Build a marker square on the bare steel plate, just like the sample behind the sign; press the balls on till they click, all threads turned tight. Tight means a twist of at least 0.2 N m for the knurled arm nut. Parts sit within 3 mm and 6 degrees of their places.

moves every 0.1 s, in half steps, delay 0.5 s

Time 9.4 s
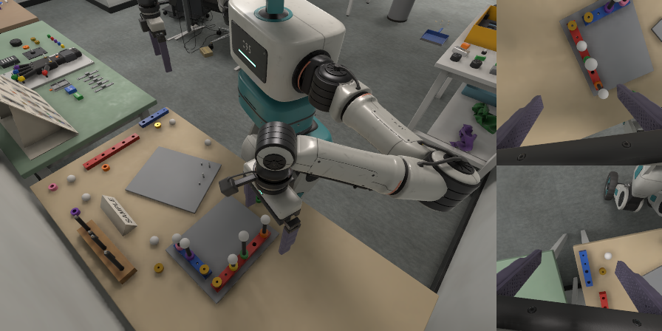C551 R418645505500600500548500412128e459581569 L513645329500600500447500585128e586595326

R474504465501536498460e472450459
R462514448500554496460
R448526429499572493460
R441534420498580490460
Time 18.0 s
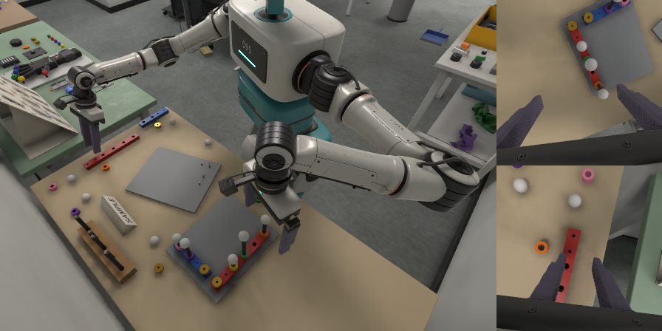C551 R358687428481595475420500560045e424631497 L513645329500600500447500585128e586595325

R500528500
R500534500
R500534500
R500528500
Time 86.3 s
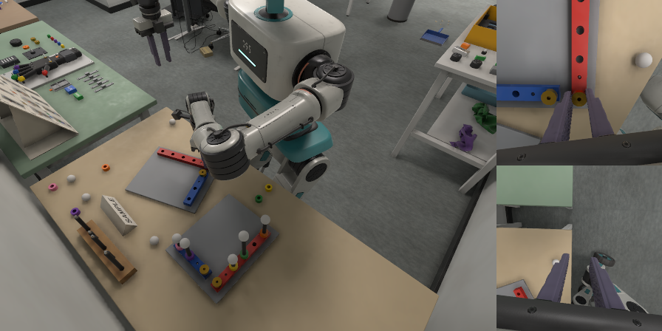C551 R419645505500600500575500567035e456594569 L467691414500600500528500596023e491601347

hold
L500500500500500500510
hold
hold
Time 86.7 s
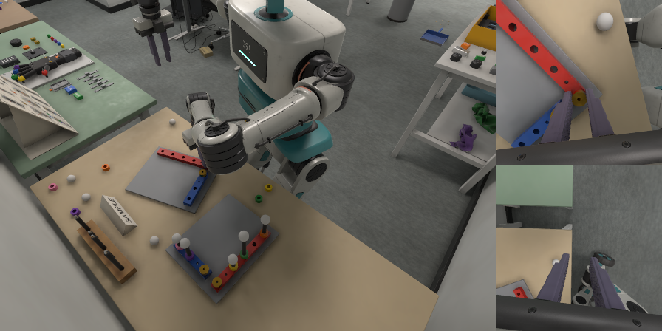C551 R419645505500600500575500566035e456594569 L467691414500600500582500557023e490598347

hold
L500500500500492500500
L500498500500454500500
L500496500500412500500
L500496500500394500500
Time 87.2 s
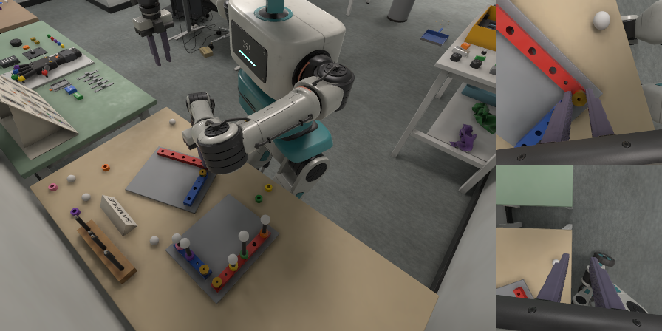C551 R419645505500600500575500567035e456594569 L467691414500600500583500555023e490598347

L500500500500392500500
L500500500500392500500
L498500499500390500500e503512497
L500500500500390500500
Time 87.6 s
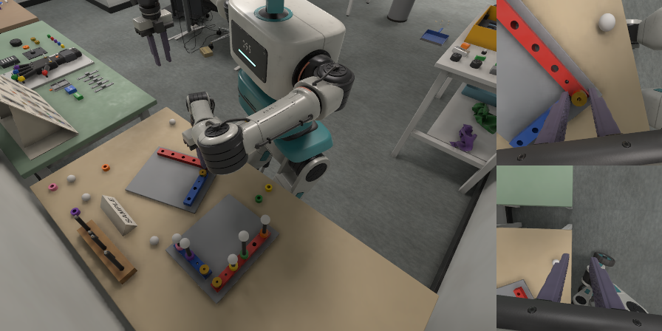C551 R419645505500600500575500567035e456594569 L467691414500600500574500567033e490599347

L500500500500392500500
L500500500500392500500
L500500500500392500500
L500500500500392500500e503512497
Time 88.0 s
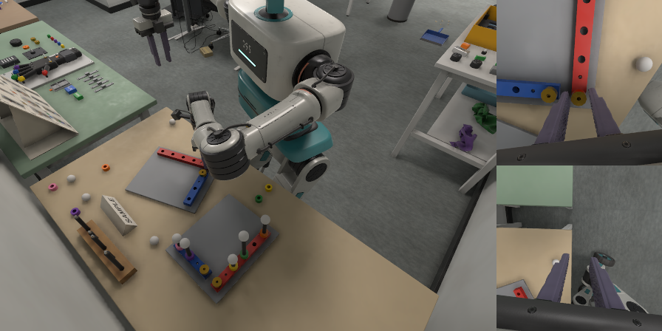C551 R419645505500600500575500567035e456594569 L467690414500600500502500600033e491602346

L500502500500390500500
L500500500500390500500
L500500500500392500500
L500500500500392500500
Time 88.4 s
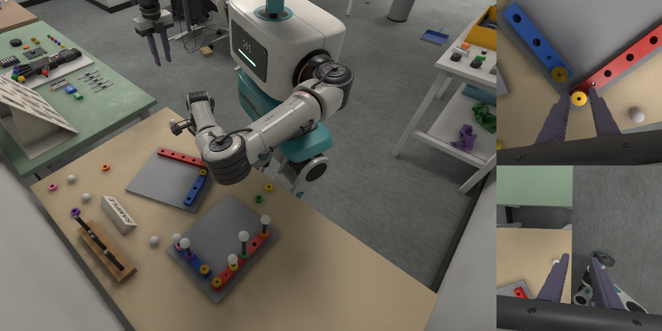C551 R419645505500600500575500567035e456594569 L467690414500600500427500568033e492606346

L500500500500392500500
L500500500500392500500
L500500500499390502500
L500500500500390500500
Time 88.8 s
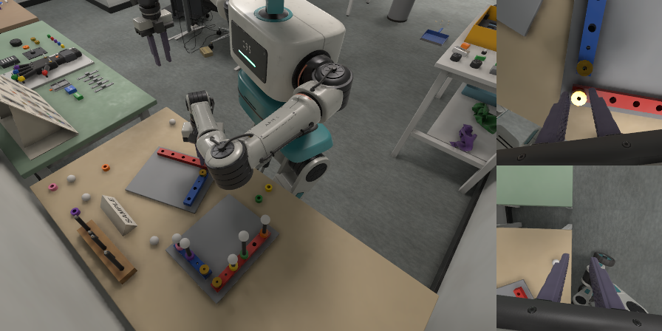C551 R419645505500600500575500566035e456595569 L467690414500600500400500492033e493609345

L500500500500392500500
L500500500500392500500
L502500501500392500500e505518504
L500500500500392500500
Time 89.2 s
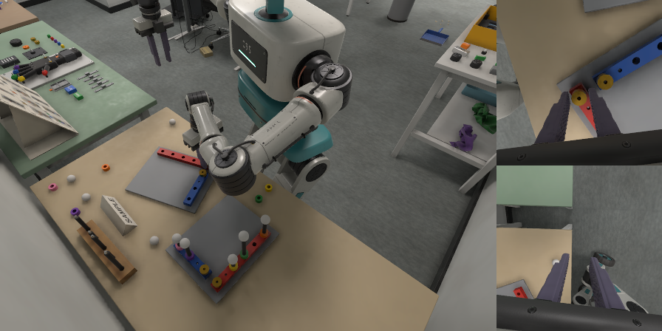C551 R419645505500600500575500566035e456595569 L467690414500600500439500421033e495614345

L500500500500392500500
L500500500498390499500
L498500499498390499500
L500502500500392500500
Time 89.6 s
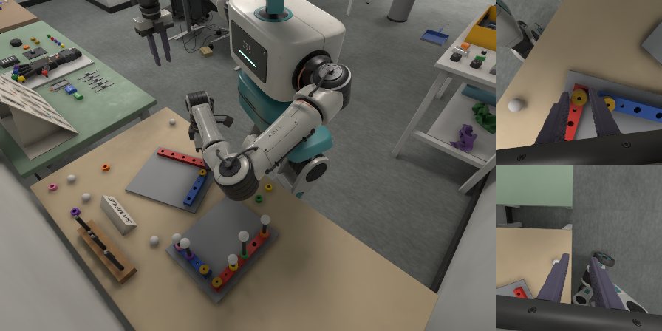C551 R419645505500600500575500567035e456595569 L467690414500600500518500402033e497620345

L500502500500400500487
L500500500500438500500
L500500500500478500500
hold
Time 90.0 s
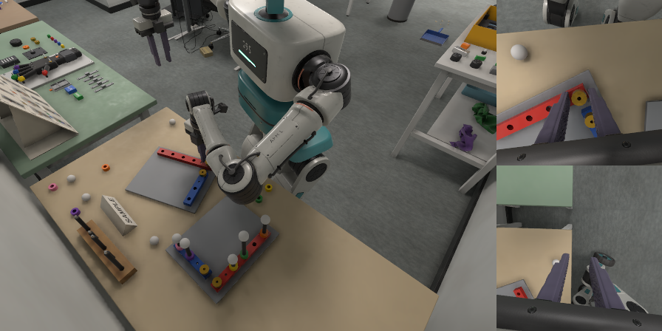C551 R419645505500600500575500567035e456595569 L467690414500600500585500447033e498625346

L500500500
hold
L500500500500508500500
L500500500499546502495
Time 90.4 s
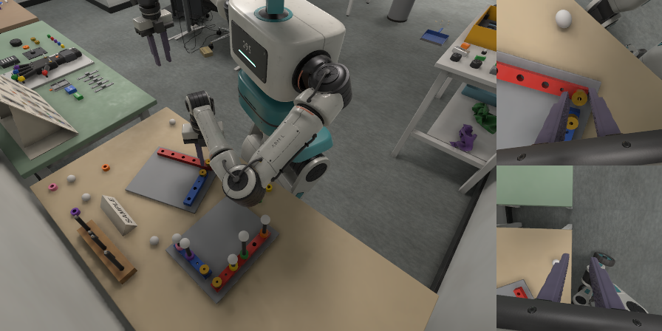C551 R419645505500600500575500567035e456595569 L467690414500600500599500512033e500631347

L500500500500588500500
L500500500500606500500
L500500500500608500500
L500500500500608500500
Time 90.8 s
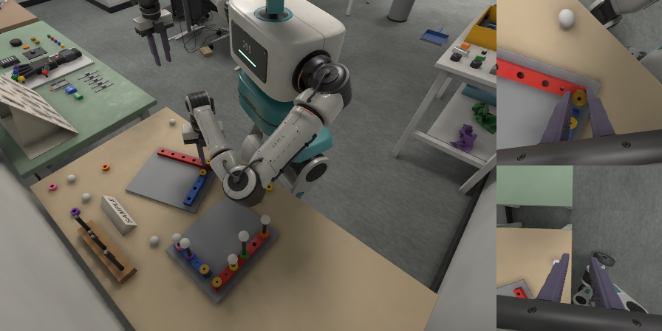C551 R419645505500600500575500567035e456595569 L467690414500600500599500514025e501631347

L500500500500608500500e490468493
L500500500500610500500
L500500500500610500500
L500500500500608500500
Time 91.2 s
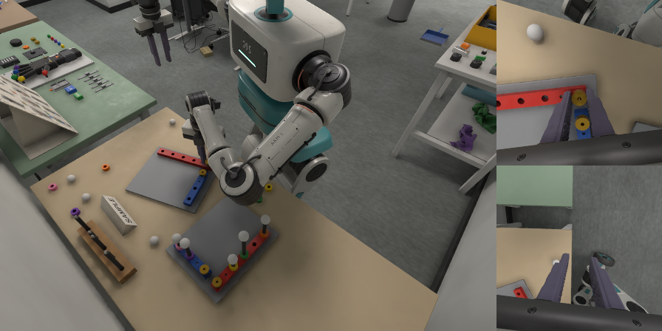C551 R419645505500600500575500566035e456595569 L467690414500600500595500469025e499627346

L500500500500608500500
L500500500502610501500
L500500500500610500500
L500500500500608500500
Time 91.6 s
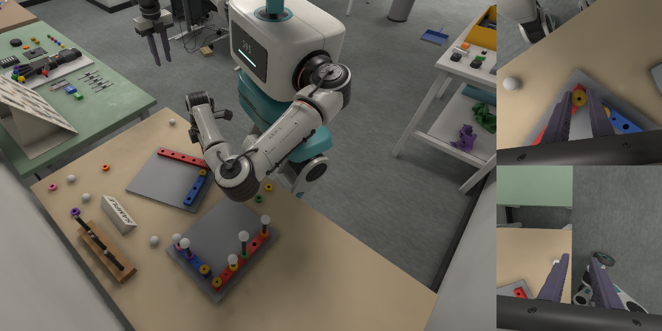C551 R419645505500600500575500567035e456594569 L467690414500600500532500405025e497620345

L500500500500608500500
L500500500500608500500
L500500500500610500500
L500500500500610500500e492474503
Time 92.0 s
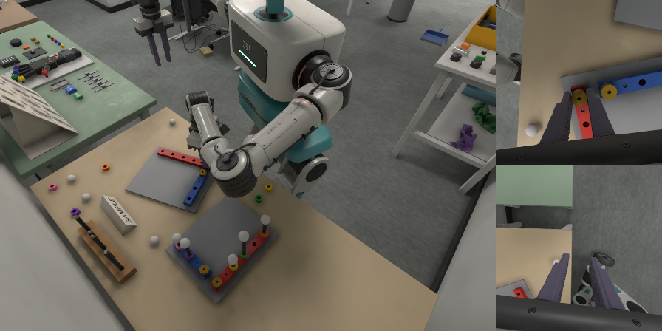C551 R419645505500600500575500567035e456595569 L467690414500600500451500413025e495615345

L500500500500608500500
L500500500500608500500
L500500500500610500500
L500500500500610500500
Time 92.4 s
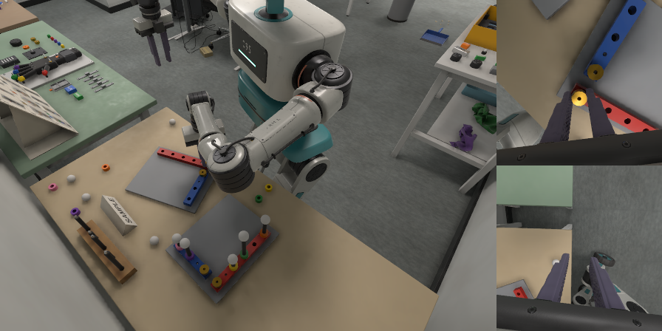C551 R419645505500600500575500567035e456595569 L467690414500600500403500477025e494611345

L500500500500608500500
L500500500500608500500
L500500500500610500500
L500500500500608500500
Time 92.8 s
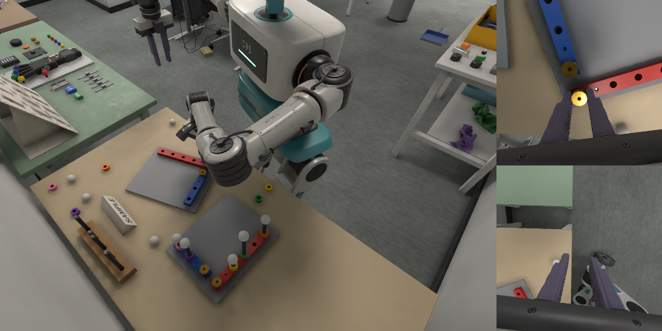C551 R419645505500600500575500566035e456594569 L467690414500600500418500557025e492606346

L500500500500608500500
L500500500500610500500
L500500500500602500500
L500500500500562500500
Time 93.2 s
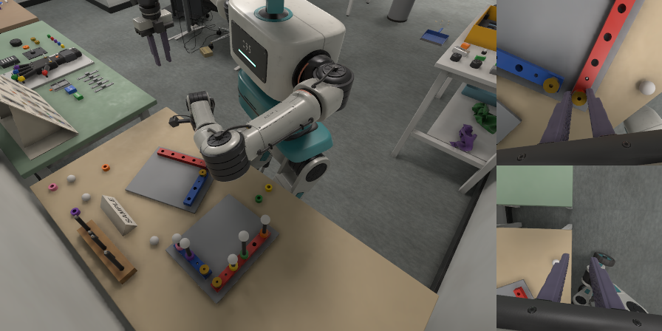C551 R419645505500600500575500566035e456594569 L467691414500600500487500599025e491602346

L500500500500522500500
hold
hold
L500500500500498500510
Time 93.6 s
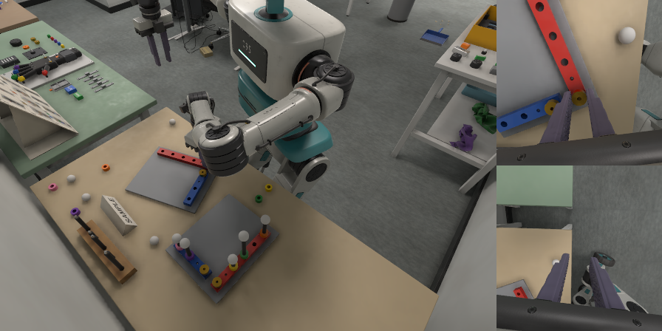C551 R419645505500600500575500566035e456594569 L467691414500600500565500576025e490599347

L500500500500500500508
L500500500500500500500
hold
L500500500500492500500
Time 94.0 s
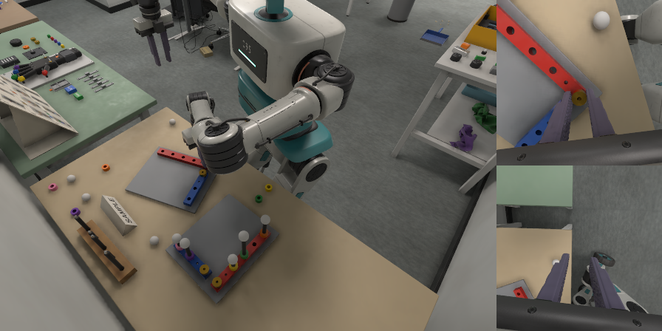C551 R419645505500600500575500567035e456594569 L467691414500600500583500555025e490598347

L500500500500454500500e501500498
L500498500500412500500
L500498500500394500500
L500500500500392500500
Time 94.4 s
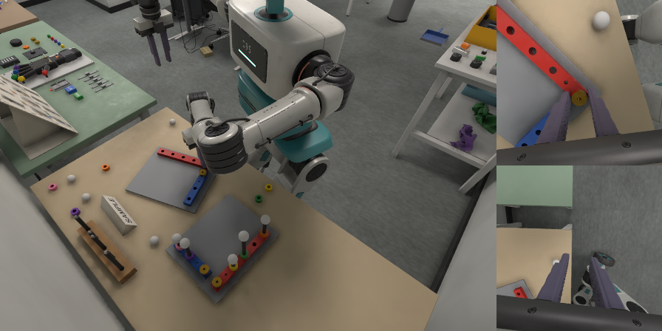C551 R419645505500600500575500567035e456594569 L467691414500600500583500555035e490598347

L498502499500392500500
L498500499500392500500
L500500500500390500500
L502500501500390500500
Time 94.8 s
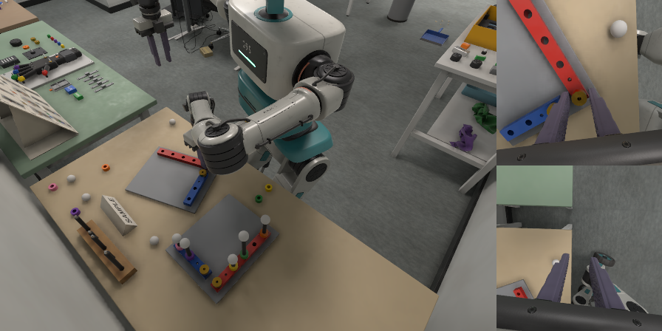C551 R419645505500600500575500567035e456595569 L467690414500600500559500581033e490599347

L500500500500392500500e503510497
L500500500500392500500
L500500500500392500500
L500500500500392500500
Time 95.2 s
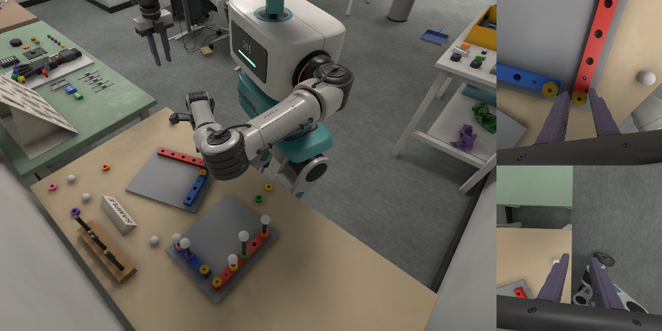C551 R419645505500600500575500566035e456595569 L467690414500600500481500598033e491602346

L500500500500390500500
L500500500500390500500
L500502500500392500500
L500500500500392500500
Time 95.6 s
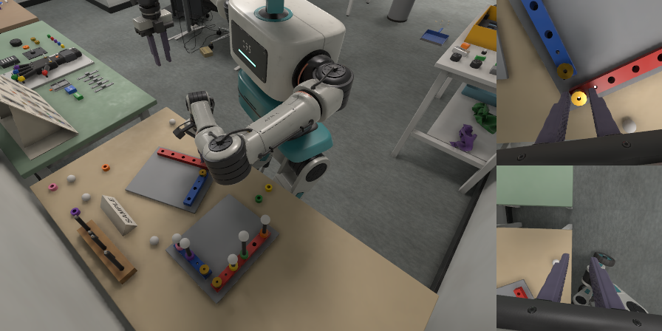C551 R418645505500600500575500567035e456594569 L467690414500600500414500552033e492606346

L500500500500392500500
L500500500499392502500
L500500500499392502500e504516500
L500500500500390500500
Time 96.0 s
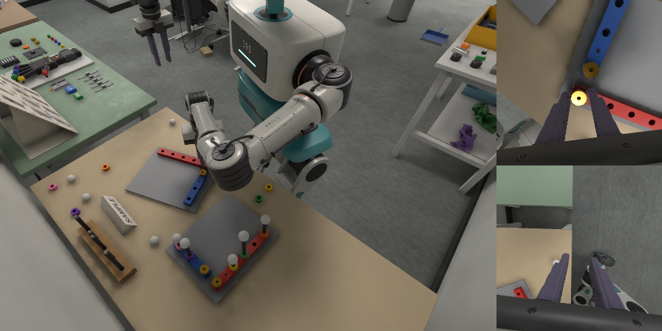C551 R419645505500600500575500567035e456594569 L467690414500600500402500481033e493610345

L500500500500390500500
L500500500500392500500
L500500500500392500500
L500500500500392500500
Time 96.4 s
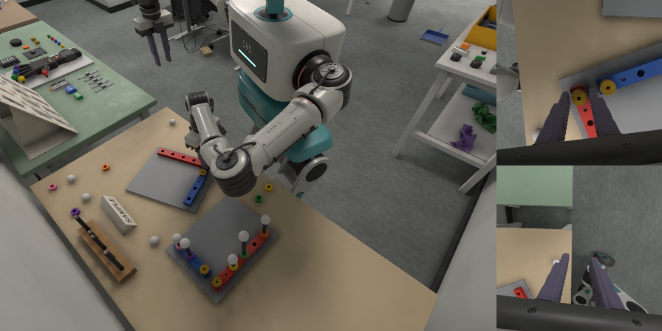C551 R419645505500600500575500567035e456594569 L467690414500600500457500410033e495615345

L500500500500392500500
L500502500500390500500
L500502500500390500500
L500500500500400500500e508520508
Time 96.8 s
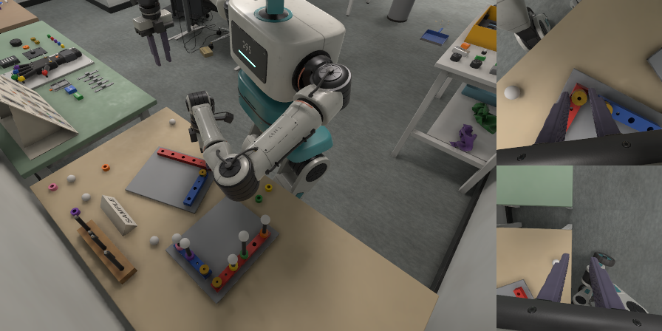C551 R419645505500600500575500566035e456595569 L467690414500600500538500407033e497620345

L500500500500438500500
L500500500
hold
L500500500500500500487
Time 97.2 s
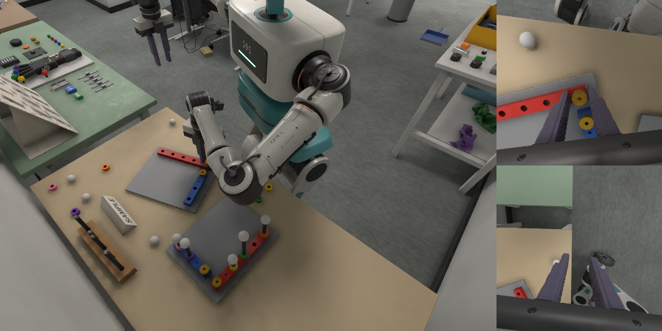C551 R419645505500600500575500566035e456595569 L467690414500600500594500466033e499627346

hold
hold
hold
hold
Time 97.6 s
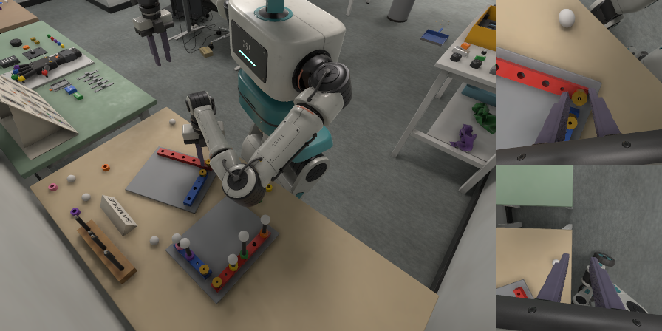C551 R419645505500600500575500567035e456594569 L467690414499600500599501514033e500630347

hold
L500500500500508500500
L499500502500546500500
L499500502500588500500
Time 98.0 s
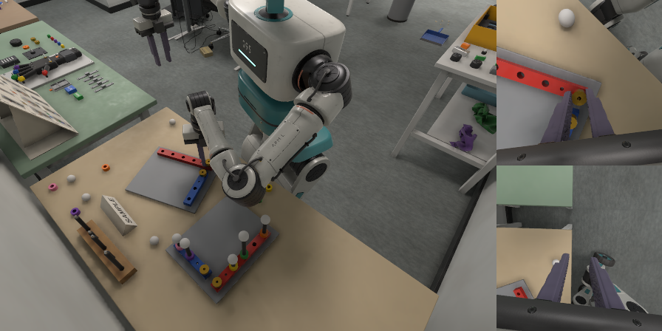C551 R419645505500600500575500567035e456594569 L467690414500600500599500514024e500630347

L500500500500606500500
L500500500500608500500
L500500500500608500500
L500500500500608500500
L500500500500610500500
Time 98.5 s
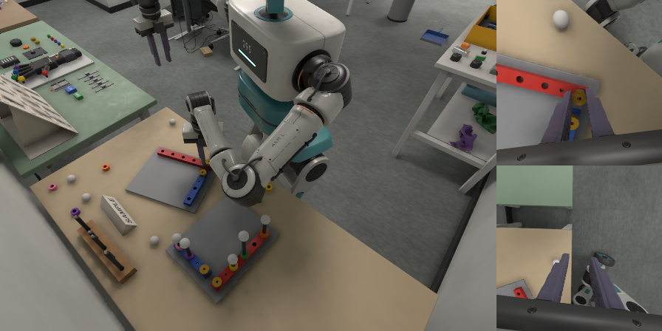C551 R419645505500600500575500566035e456594569 L467690414500600500600500506023e500628347

L500500500500610500500
L500500500500608500500
L500500500500608500500
L500500500500610500500
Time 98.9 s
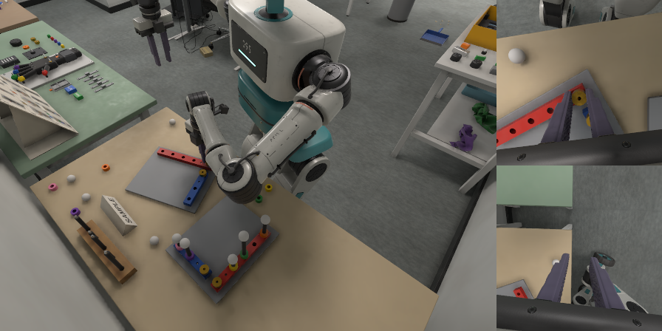C551 R419645505500600500575500566035e456594569 L467690414500600500567500426023e498623345

L500500500500610500500e489468500
L500500500500608500500
L500500500500608500500
L500500500500608500500
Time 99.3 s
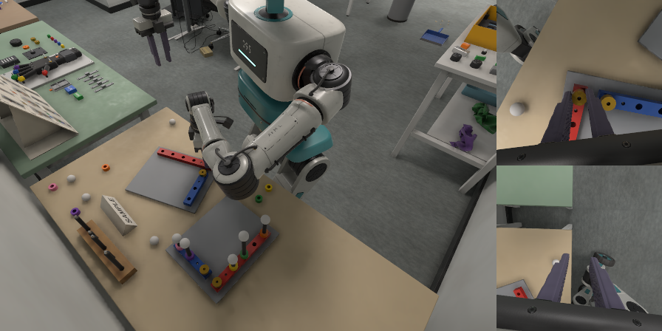C551 R419645505500600500575500566035e456594569 L467691414500600500491500400023e496617345

L500500500500608500500
L500500500502610501500
L500500500502610501500
L500500500500608500500
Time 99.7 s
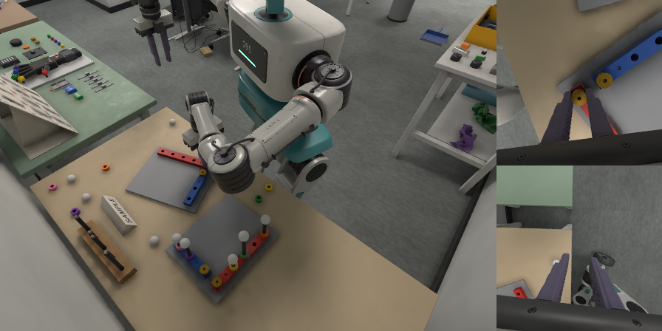C551 R419645505500600500575500567035e456595569 L467691414500600500420500440023e494611345

L500500500500608500500
L500500500500610500500
L500500500500610500500
L498500499500608500500
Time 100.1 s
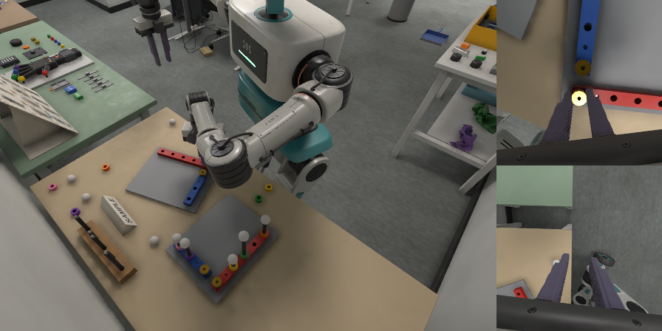C551 R419645505500600500575500566035e456595569 L467691414500600500402500519023e493607346

L498500499500608500500e493476506
L500500500500610500500
L500500500500610500500
L500500500500608500500
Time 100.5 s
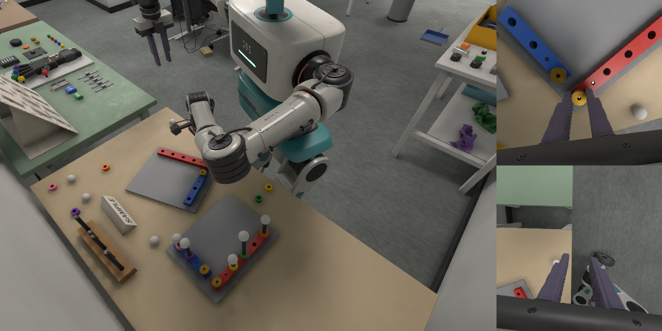C551 R419645505500600500575500567035e456595569 L467691414500600500448500585023e492604346

L500500500502600501500
L500500500502562501500
L499500502500522500500
hold
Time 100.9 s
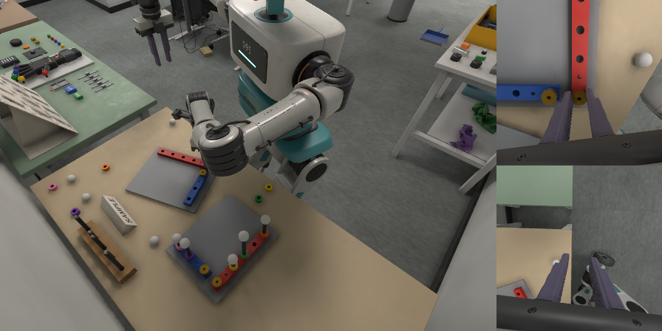C551 R419645505500600500575500567035e456595568 L467691414500600500528500596023e490599347

hold
L500500500500500500510
hold
hold
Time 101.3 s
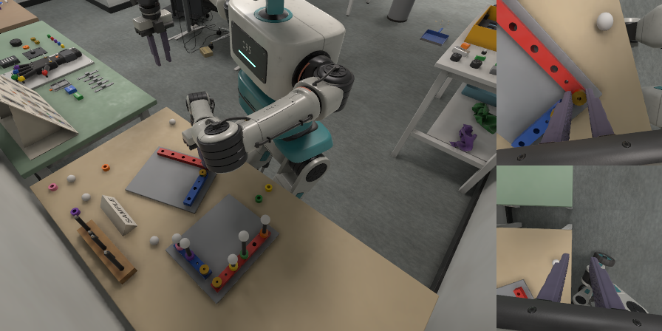C551 R419645505500600500575500566035e456595568 L467691414500600500582500557023e490598347

hold
hold
hold
L500500500500492500500
L500500500500454500500
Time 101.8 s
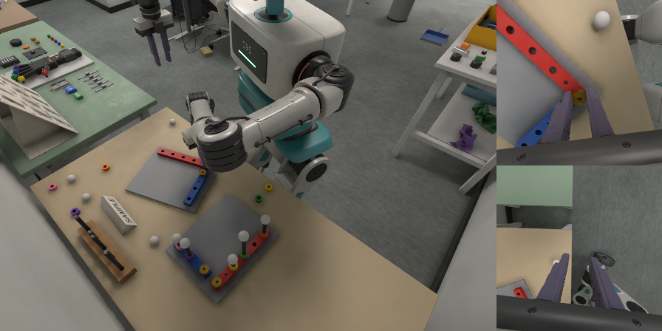C551 R419645505500600500575500567035e456595568 L467691414500600500583500555025e490597348

L500500500500412500500
L500500500500394500500
L500500500500392500500
L500500500500392500500
L500500500500392500500
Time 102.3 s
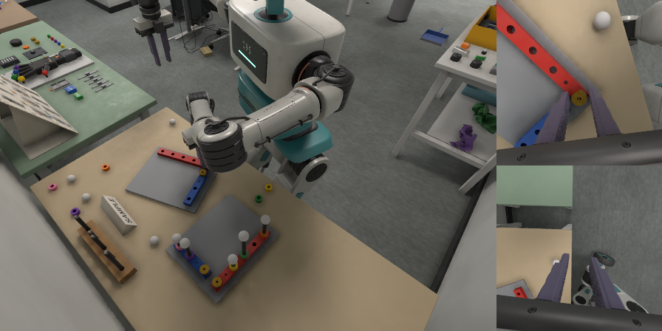C551 R419645505500600500575500567035e456595568 L467691414500600500582500557033e490598348

L498500499500392500500
L500500500500390500500e503510499
L500500500500390500500
L500500500500392500500
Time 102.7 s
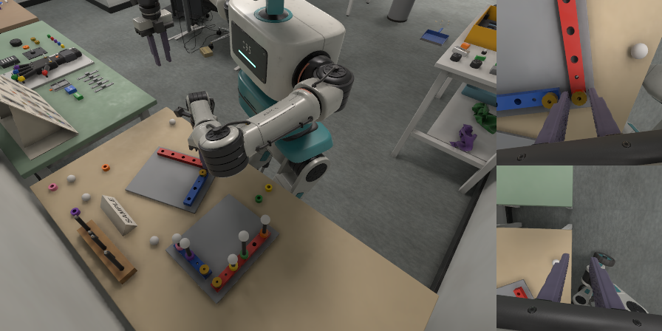C551 R419645505500600500575500567035e456595568 L467691414500600500522500598033e491601347

L500500500500392500500
L500500500500392500500
L500500500500392500500
L500500500500390500500
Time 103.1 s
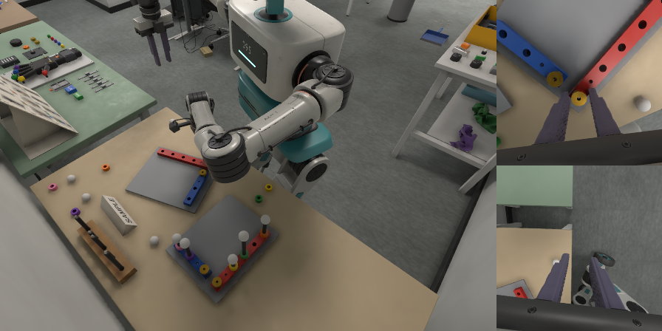C551 R418645505500600500575500566035e456595569 L467691414500600500442500582033e492604346

L500500500500390500500
L500500500500392500500
L500500500500392500500e504516500
L500500500500392500500
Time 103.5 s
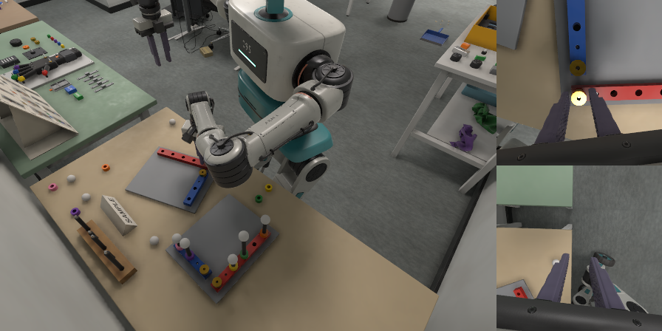C551 R419645505500600500575500567035e456594569 L467691414500600500401500513033e493608345

L502500501500392500500
L500500500500390500500
L500500500500390500500
L500500500498392499500
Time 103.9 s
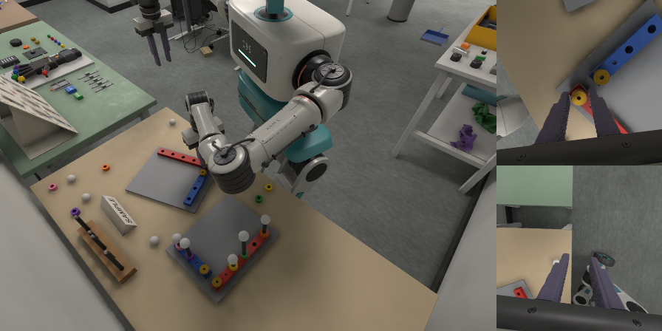C551 R419645505500600500575500567035e456594569 L467691414500600500424501435033e494613345

L500502500498392499500
L498500499500392500500
L500500500500392500500
L500500500500392500500e508524506
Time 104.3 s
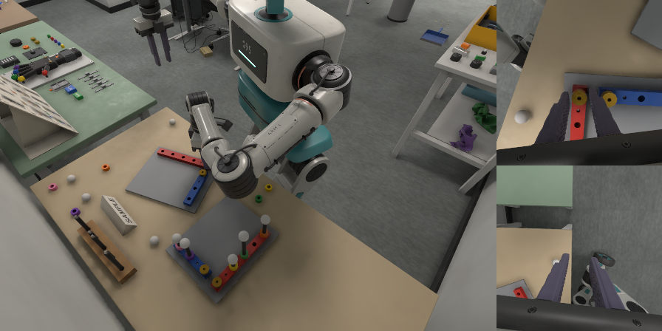C551 R419645505500600500575500566035e456595569 L467690414500600501497501400033e496617345

L500500500500390500500
L500500500498398499500
L500502500498438499500
L500500500
